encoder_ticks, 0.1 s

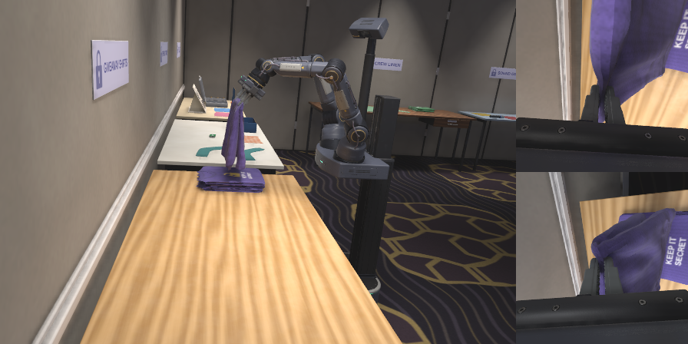R joints -39 37 -26 68 -17 52 112, 641 -80 442, 56 0 -83, -83 -2 -56, 7. L joints -6 31 21 73 -47 58 -55, 637 138 441, 56 0 -83, -83 -1 -56, 7. Torso joints 591. Base. Camera 796 2220 718, -12 -95 -28, -99 11 8
1603,2467,1754,2823,1856,2637,3321,7,1984,2400,2285,2874,1512,2704,1417,7,591,0,0,2048

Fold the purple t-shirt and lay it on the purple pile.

1609,2497,1748,2794,1848,2598,3326,4,1988,2420,2276,2852,1492,2659,1418,6,591,0,0,2048
